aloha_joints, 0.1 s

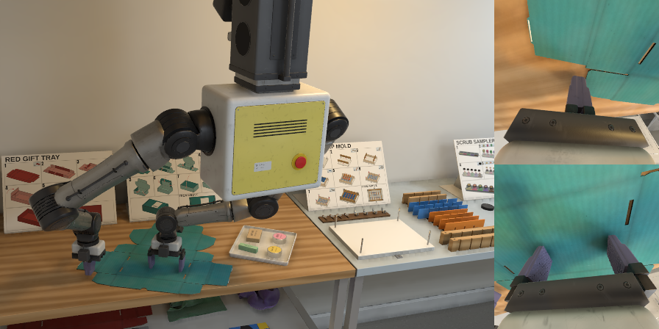R joints 27 -12 -76 63 24 -82 105, 327 168 19, 0 0 -100, -56 -83 0, 94. L joints 21 58 -60 89 55 -60 -3, 379 418 28, -1 0 -100, -56 -83 0, 0. Torso joints 747. Base. Camera -1192 662 985, 83 -43 -34, -44 -90 5
[0.367, 1.006, -1.043, 1.552, 0.967, -1.041, -0.046, 0.00, 0.477, -0.204, -1.324, 1.092, 0.415, -1.422, 1.832, 1.00, 0.747, 0.000, 0.000, 0.000]

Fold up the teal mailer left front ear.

[0.360, 0.988, -1.047, 1.515, 0.962, -1.021, -0.053, 0.00, 0.492, -0.211, -1.362, 1.050, 0.445, -1.379, 1.845, 1.00, 0.746, 0.000, 0.000, 0.000]
